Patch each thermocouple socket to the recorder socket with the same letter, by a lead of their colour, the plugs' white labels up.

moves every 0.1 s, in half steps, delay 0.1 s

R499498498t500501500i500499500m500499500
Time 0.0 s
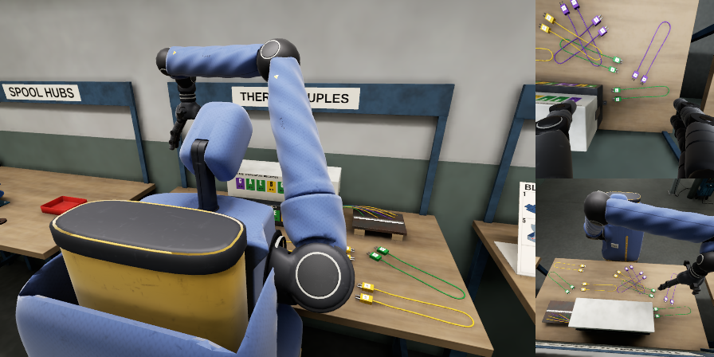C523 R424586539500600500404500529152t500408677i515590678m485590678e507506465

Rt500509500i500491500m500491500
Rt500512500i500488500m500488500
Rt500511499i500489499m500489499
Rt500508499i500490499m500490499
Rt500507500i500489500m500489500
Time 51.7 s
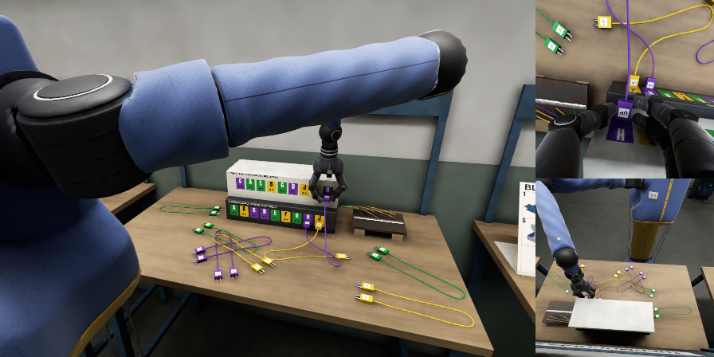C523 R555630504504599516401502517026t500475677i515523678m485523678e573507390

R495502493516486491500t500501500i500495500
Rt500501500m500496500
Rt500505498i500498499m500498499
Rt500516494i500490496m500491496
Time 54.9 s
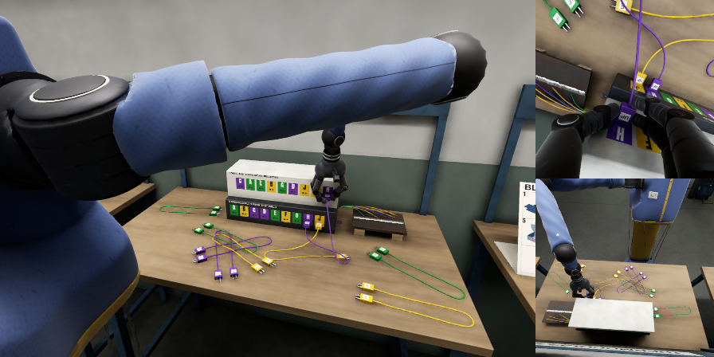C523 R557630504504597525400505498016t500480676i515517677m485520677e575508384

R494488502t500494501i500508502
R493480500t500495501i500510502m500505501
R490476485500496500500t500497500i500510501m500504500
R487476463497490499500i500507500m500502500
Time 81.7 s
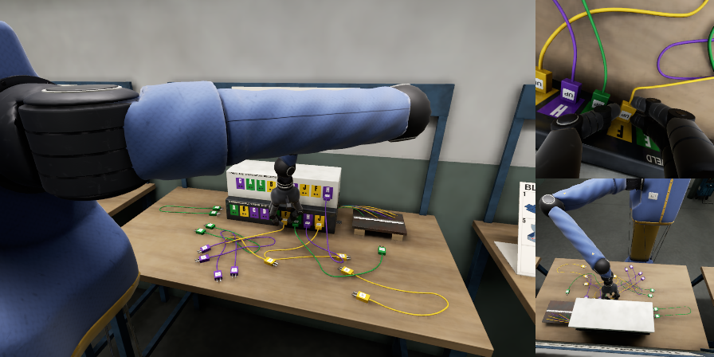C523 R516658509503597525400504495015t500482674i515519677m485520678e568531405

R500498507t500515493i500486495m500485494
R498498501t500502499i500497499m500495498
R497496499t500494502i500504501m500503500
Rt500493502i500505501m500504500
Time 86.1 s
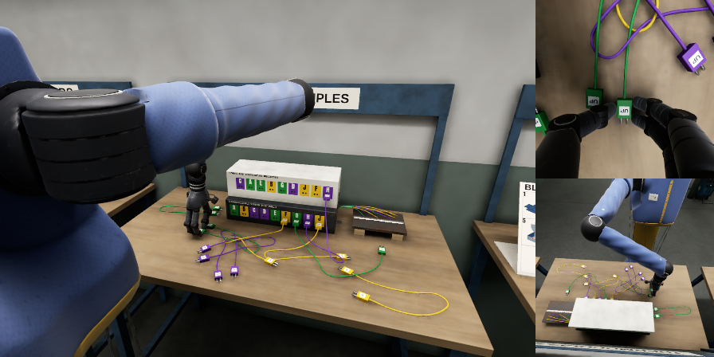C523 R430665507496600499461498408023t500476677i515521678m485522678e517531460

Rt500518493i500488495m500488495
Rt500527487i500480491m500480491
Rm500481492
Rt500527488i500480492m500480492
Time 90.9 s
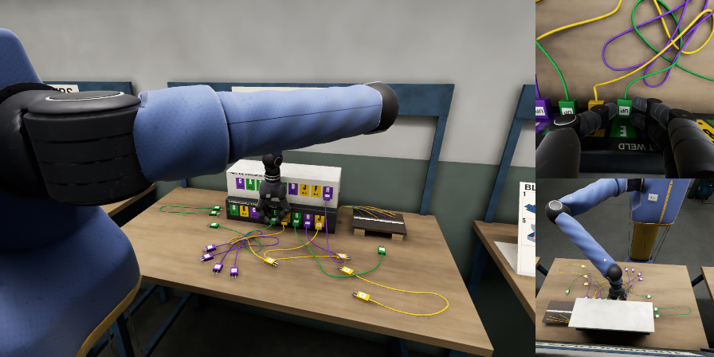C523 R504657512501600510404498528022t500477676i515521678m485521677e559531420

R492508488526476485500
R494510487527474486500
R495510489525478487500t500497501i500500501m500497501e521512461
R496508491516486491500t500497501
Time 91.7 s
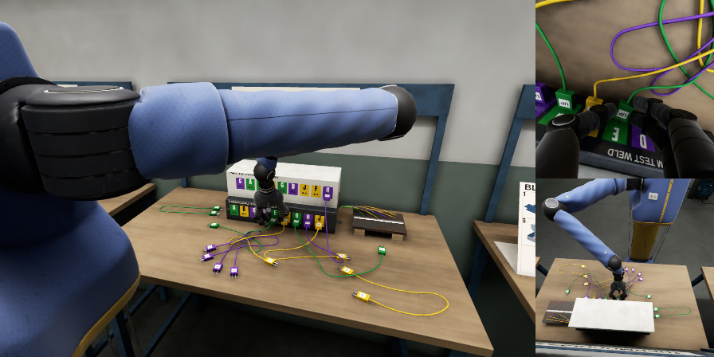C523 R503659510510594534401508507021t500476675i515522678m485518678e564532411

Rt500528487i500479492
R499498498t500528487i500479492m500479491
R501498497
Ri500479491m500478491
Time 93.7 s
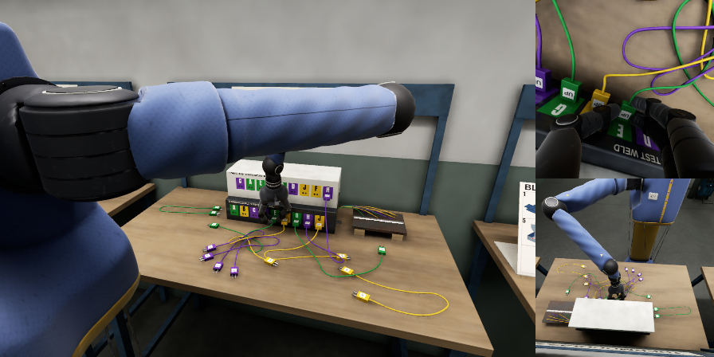C523 R505658512502597525400504494015t500481674i515519677m485519678e563531412

R497496499t500498501i500501500m500501499
R496494501t500493502i500505501m500505500
R496488501t500493502i500505501m500505500
R494482499502498499500t500490502i500507501m500506501
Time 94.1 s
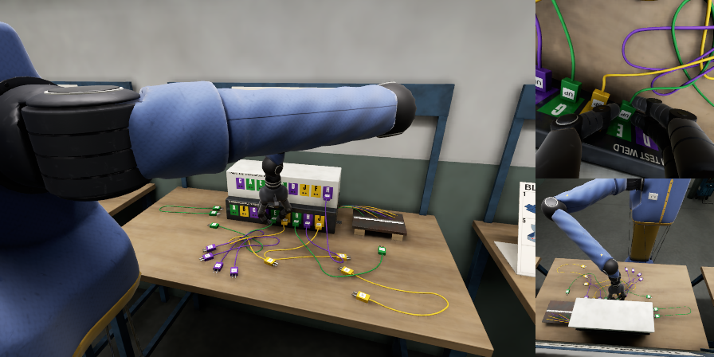C523 R505658512503597525400504494019t500480675i515521677m485521678e564531412

R493478486500488500500t500489502i500507501
R487476467498476501500t500490501e515482475
R474470445496456501500t500492501i500501500m500501500
R456466433492438498500t500497501
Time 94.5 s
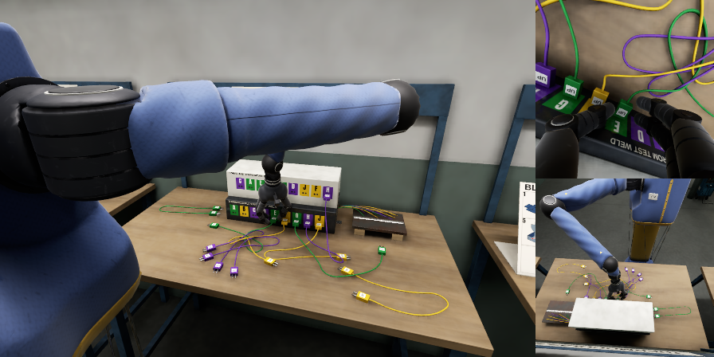C523 R503654508499597525402504482037t500469677i515529679m485527678e566527408

R431468429489422498500t500503500i500498500
R413472434489416498500e490472517
R399480441489410495500t500504499
R390486450488408494500
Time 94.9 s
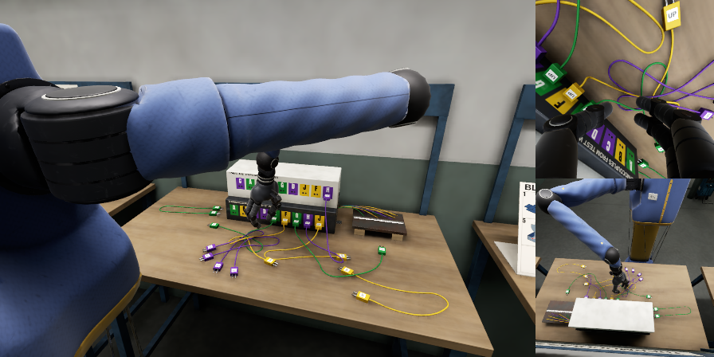C523 R491648495490598516422503438035t500469677i515527679m485527678e566522407

R384494456490406492500e444478585
R382496463492408491500
R383500464493414490500
R384508463495418489500
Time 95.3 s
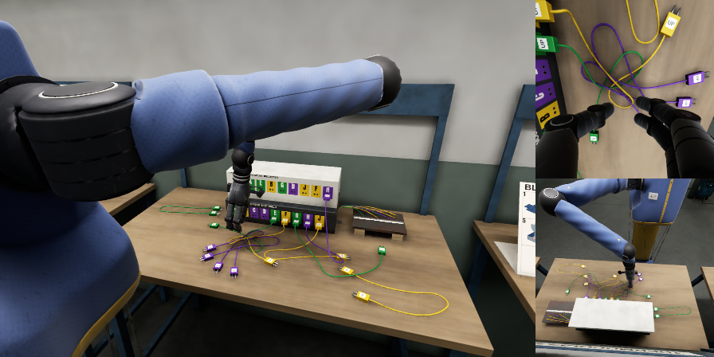C523 R469647486490599503477501403033t500471677i515527679m485527678e555517424

R398516469496426491500e421494589
R417524472497438492500e429500573
R450526484499464496500
R477524492500486500500
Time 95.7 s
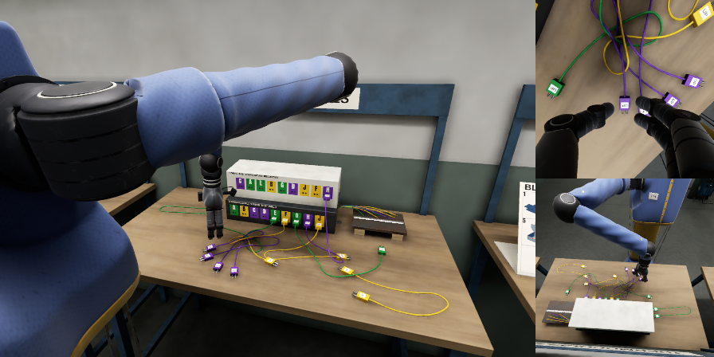C523 R448650479497600496531498405033t500471677i515527679m485527678e538515443

R493514497
R499502498500500500500
hold
hold
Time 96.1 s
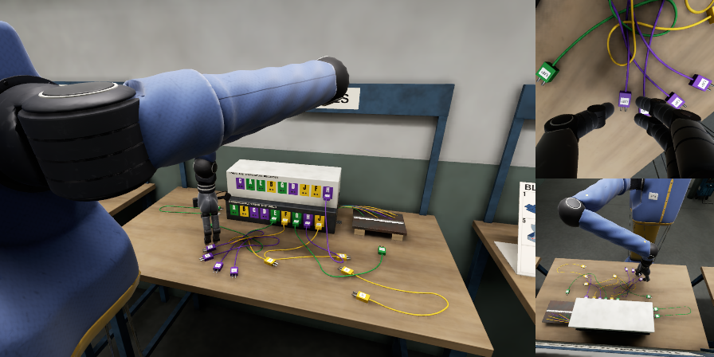C523 R445654478497600496537497407033t500471677i515527679m485527678e535518446

R509502503500502500500
R525506507500504500500
R536512509500506500500
R538518510500506500500
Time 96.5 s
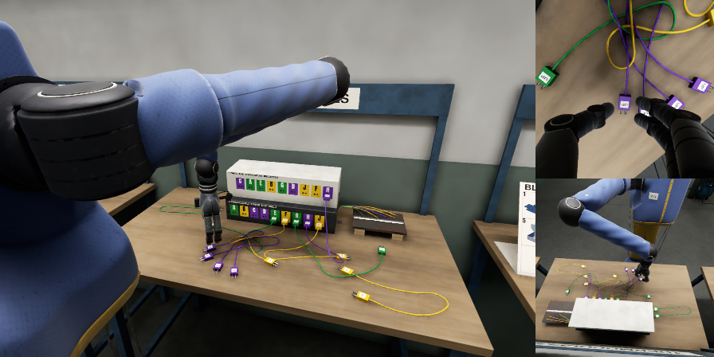C523 R448655479497600496536497407033t500471677i515527679m485527678e537518445

R530526508
R521530505502504499500
R508530502502502499500
R500526500e498516501
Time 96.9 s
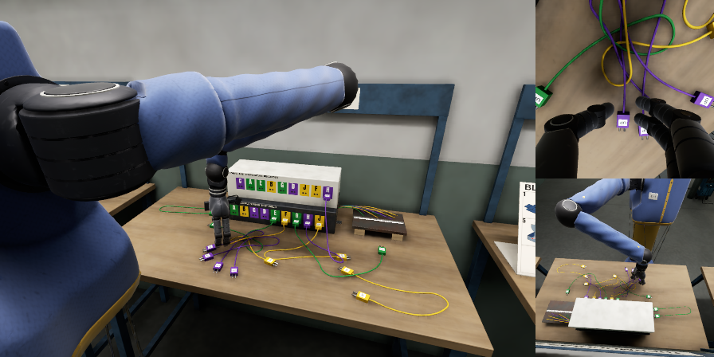C523 R455660481497600496533497406033t500471677i515527679m485527678e540522442

R494516499
R491506497
R482496495
R473500489
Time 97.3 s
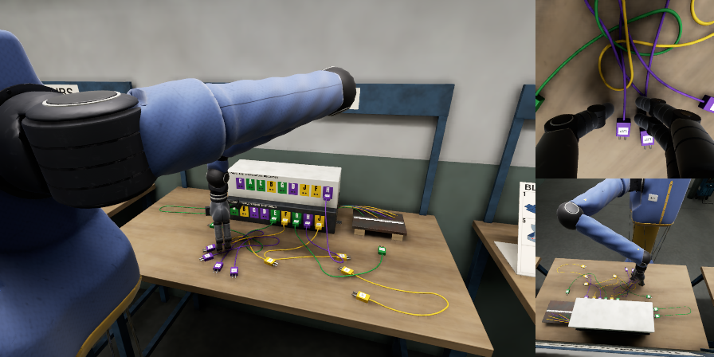C523 R455664481497600496532497405033t500471677i515527679m485527678e539523442

R470498489
R470498489
R470498489
R470498489
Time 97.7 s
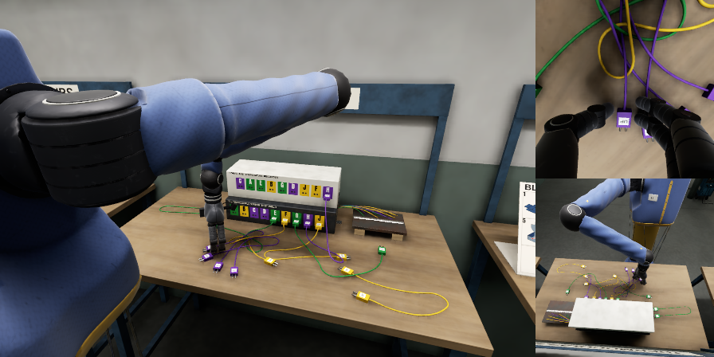C523 R449664479497600496532497405033t500471677i515527679m485527678e537525445

R480498492
hold
hold
hold
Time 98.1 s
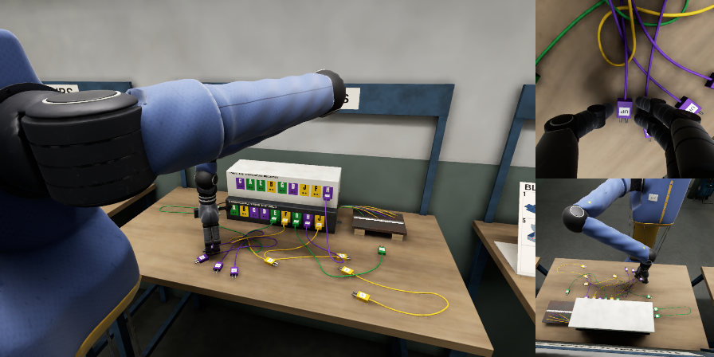C523 R446665478498600496533497405033t500471677i515527679m485527678e535525447

hold
hold
R494498499503500493500
R493500500505500487500t500504500i500495500m500495500
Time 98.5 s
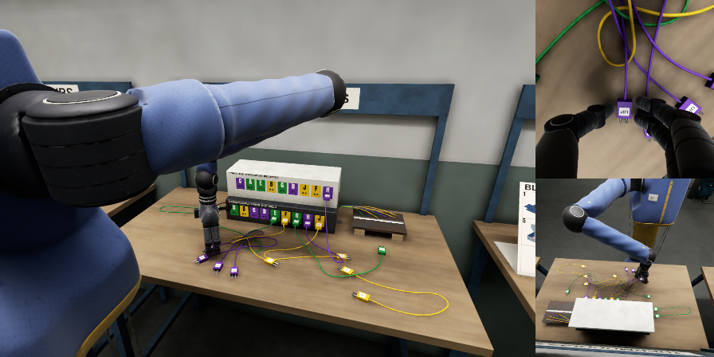C523 R446665478497600496532497405033t500471677i515527679m485527678e535525447

R490502500506498481500t500505500i500494500m500494500
R492502498507498478500t500505500i500494500
R495502496506500484500t500505500i500495499m500494500
Rt500505500
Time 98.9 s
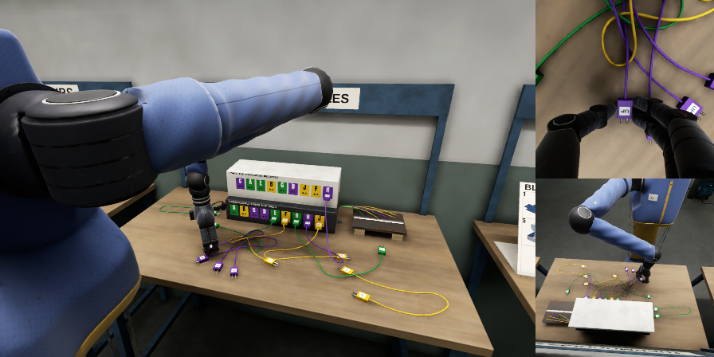C523 R445665478509600501533498406025t500475677i515522679m485523678e526524454

R500504500t500505498i500494498m500496499
Rt500516493i500486495m500488496
Rt500525488i500479491m500480492
Rt500523489i500480492m500481493
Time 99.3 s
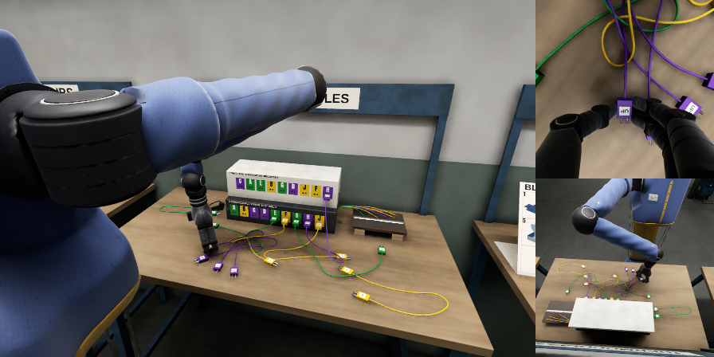C523 R445665478512599501533497406020t500478676i515520678m485521678e524523455

Rt500524490i500479492m500480493
Rt500524489i500478491
R499500498t500525488i500477491m500479492
R499492498
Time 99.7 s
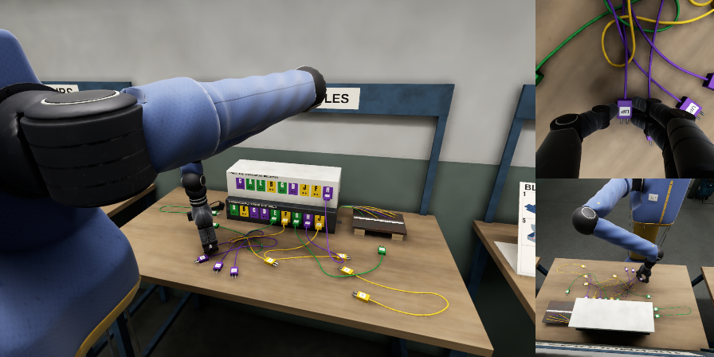C523 R445665478512599501533497406019t500479675i515520678m485521677e523523456

R500480500500504500500
R501458502498524501500
R507440503499548503500
R521428510499566506500e549466461
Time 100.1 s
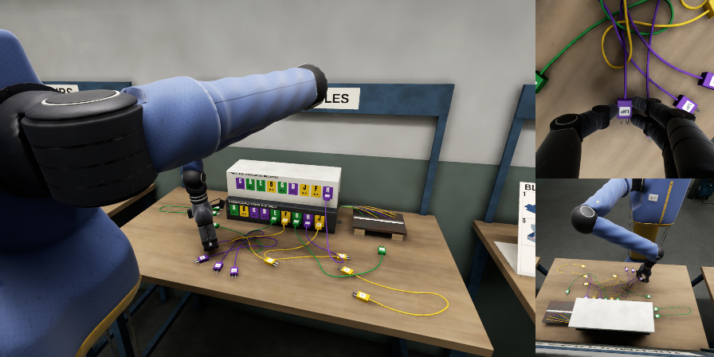C523 R445661478512599500526497404019t500479675i515520678m485521677e525521455

R540426519498576508500e563466447
R559434529501586509500e574476434
R572452533501590509500e573496430
R578468539503594508500e572510428
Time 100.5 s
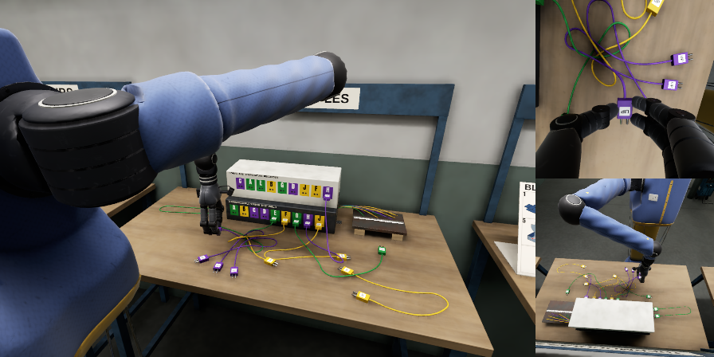C523 R453647482505600496473497404019t500479675i515520678m485521677e536515444

R582482541503596508500e569518428
R579494540505594507500e562524435
R580502542508594504500e556528437
R575510545509592503500e544530448
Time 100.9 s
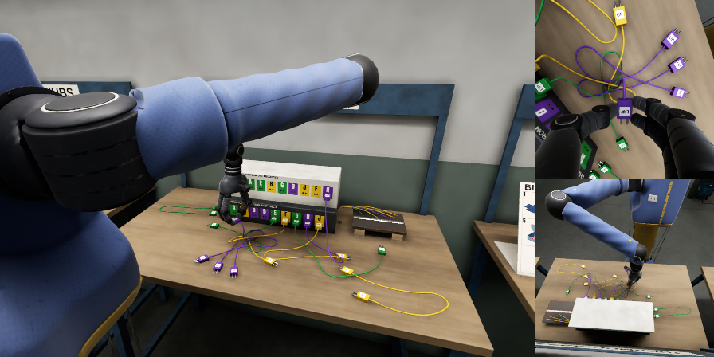C523 R470643490497600497418496443019t500479675i515520678m485521677e550517430

R572522548509590503500e534538457
R565526555508582502500e520534476
R553540556507572500500e505538497
R535540551506552498500e494536509
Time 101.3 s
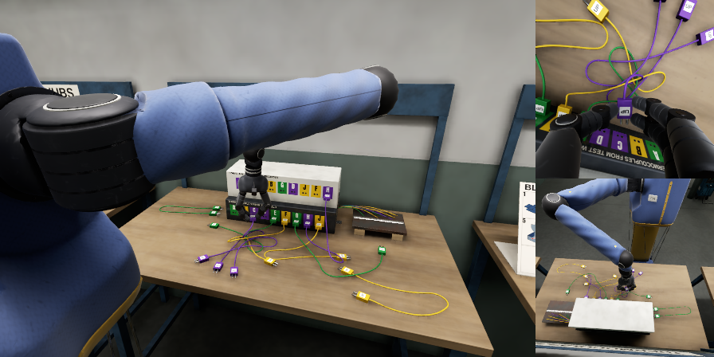C523 R486647501496600506400495504019t500479675i515520678m485521677e557524422

R521544541505534497500e490538517
R511534529503516498500e490530514
R505516521
R499510506
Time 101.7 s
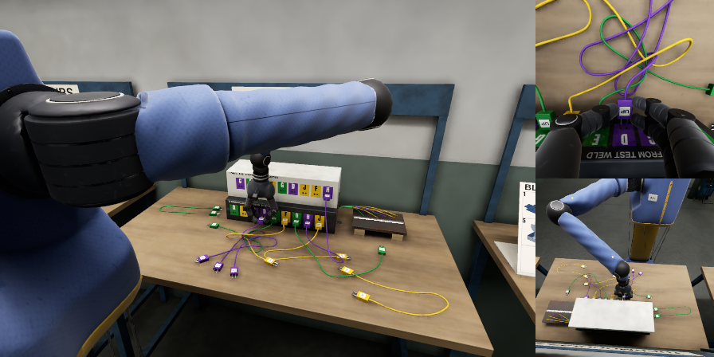C523 R492655511499600509405496532019t500479675i515520678m485521677e555529424

hold
R497496499502500499500
hold
hold
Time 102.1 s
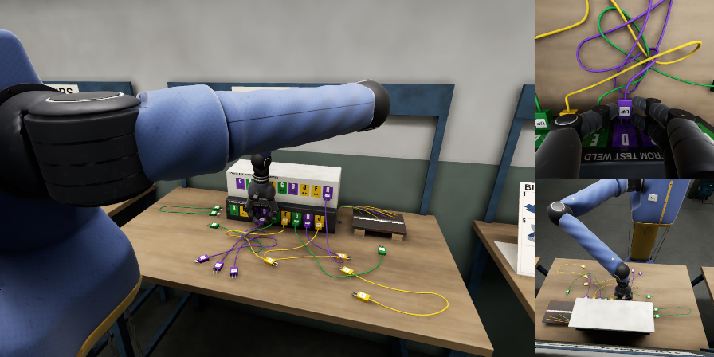C523 R493657512499600510405496532019t500479675i515520678m485521677e555530425

R498498504e495498506
R500500507
R501500512
R500502507500498500500
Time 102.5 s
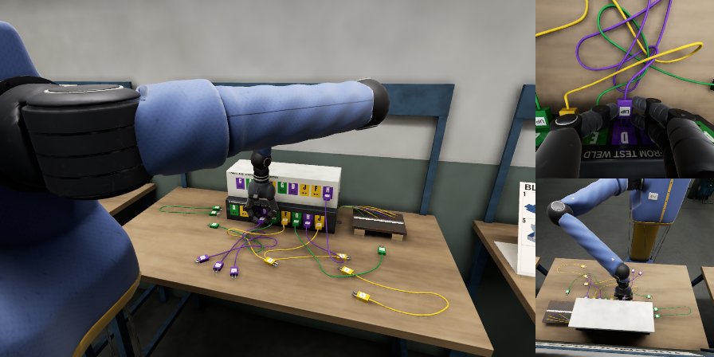C523 R493657513499600510405496532019t500479675i515520678m485521677e554529426

R503498508504494499500
R505498507506492498500
R504500509508492497500
R505500514506492498500
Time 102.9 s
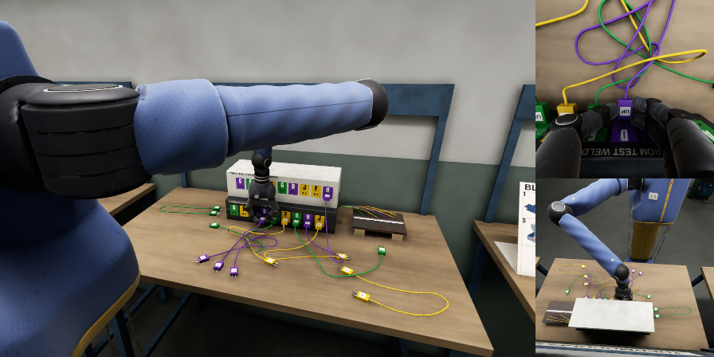C523 R493658514499599511404496529018t500480675i515520678m485521677e554530426

R505500514t500523490i500476490
Rt500524489i500477491
hold
R503500508
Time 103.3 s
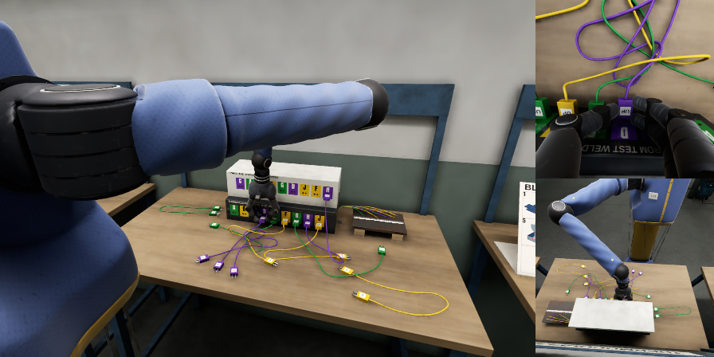C523 R494657515500599513404496526018t500480675i515521678m485521677e554530426

R502500506t500518492i500482493m500484494
R499500503t500506498i500494498m500495498
R494500499504496499500t500499500i500501500m500501500
R493502497508494497500t500498500i500501500m500502500
